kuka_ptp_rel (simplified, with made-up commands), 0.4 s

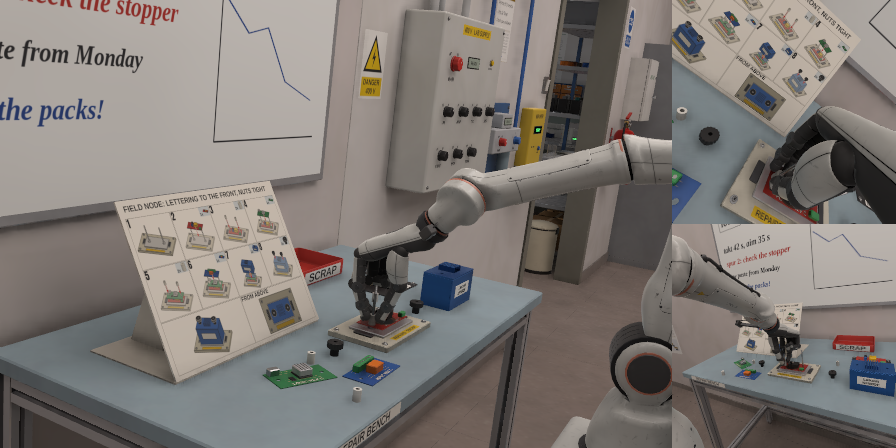R joints -12 -14 126 -25 35 14, 547 97 54, 5 0 -100, 100 0 5, 6, tips 22 50 177, 34 76 178, 9 79 178, -14 57 94, -30 56 84. Torso joints 358. Base. Camera -67 1358 513, 48 -85 -21, -85 -51 10

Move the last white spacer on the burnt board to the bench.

PTP_REL {A1 0.13, A2 -0.13, A3 -0.30, A4 0.23, A5 0.45, A6 -0.59}
GRIP(0.0)
SET_thumb({thumb_x 0.0, thumb_y 2.6, thumb_z -1.0})
SET_middle({middle_x -0.1, middle_y -1.0, middle_z -0.5})
SET_ring({ring_x 0.1, ring_y 0.0, ring_z -6.4})
SET_little({little_x 0.7, little_y 1.4, little_z -5.6})
